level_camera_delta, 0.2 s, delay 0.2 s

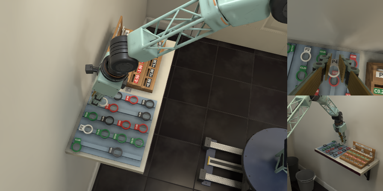R -121 1077 581, -32 95 7, 22 1 97, 22. Base. Camera 1146, 5 87 49, 100 -6 0

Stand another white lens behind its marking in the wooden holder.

R594499486500502495490 B500500500
